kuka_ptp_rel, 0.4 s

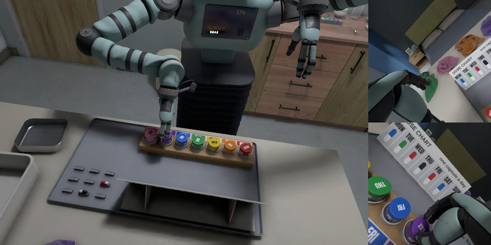R joints 53 64 -59 130 65 -101 117, 446 -205 89, -1 0 -100, 99 -15 0, 26, tips 13 20 105, 17 58 105, 3 59 105. L joints 122 65 -80 113 118 -100 107, 474 107 391, 0 0 -100, -100 0 0, 81, tips 13 10 103, 18 -89 104, 3 -90 105. Torso joints 245. Base. Camera 1042 -196 721, -71 5 -70, 0 100 7

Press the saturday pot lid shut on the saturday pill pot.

R: PTP_REL {A1 -0.34, A2 -0.10, A3 -0.10, A4 -0.23, A5 -0.58, A6 0.38, A7 -0.23}
R: GRIP(19.4)
R: SET_thumb({thumb_x 0.0, thumb_y 3.5, thumb_z -0.4})
R: SET_index({index_x -0.1, index_y -2.8, index_z -0.4})
R: SET_middle({middle_x 0.0, middle_y -3.5, middle_z 0.0})
